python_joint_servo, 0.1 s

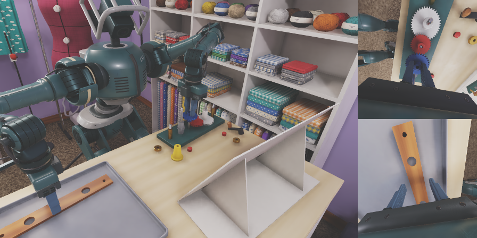R joints 125 90 -115 102 92 -100 -70, 363 -494 40, 0 1 -100, -99 13 0, 60. L joints 120 21 -105 100 118 -81 157, 408 36 98, -1 -2 -100, 99 -12 0, 19. Torso joints 278. Base. Camera 843 -606 520, -52 69 -51, 78 62 4
right.servo_j([2.180, 1.570, -2.007, 1.783, 1.614, -1.737, -1.225])
right.gripper.move(0.060)
left.servo_j([2.099, 0.361, -1.836, 1.747, 2.059, -1.420, 2.732])
left.gripper.move(0.019)
torso.move(0.278)
base.move(0.000, 0.000, 0.000)

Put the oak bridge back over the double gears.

right.servo_j([2.163, 1.570, -2.015, 1.783, 1.608, -1.713, -1.226])
left.servo_j([2.080, 0.361, -1.848, 1.761, 2.037, -1.398, 2.741])
left.gripper.move(0.000)
